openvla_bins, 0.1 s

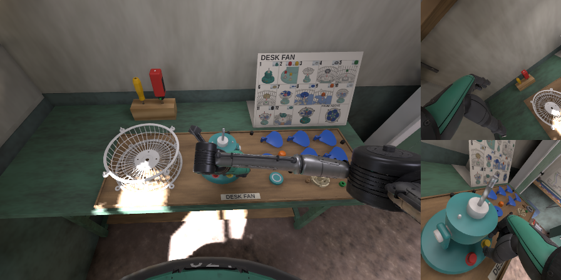R 66 101 616, -4 56 83, 89 -36 28, 11, tips 15 28 124, 15 65 126, 7 44 69, -10 41 64, -22 40 58. L -391 -324 193, 0 64 77, 0 77 -64, 96, tips 15 12 123, 21 -106 124, 4 -106 125, -13 -107 122, -28 -104 102. Base. Head 0 49. Camera 1426, 0 -64 -77

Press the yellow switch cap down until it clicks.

128 127 126 127 127 129 27 128 129 128 128 126 128 128 128 130 128 128 128 128 128 129 128 128 128 128 128 128 255 128 128 128 128 128 128 128 128 128 128 128 128 128 128 128 128 128 128 128 128
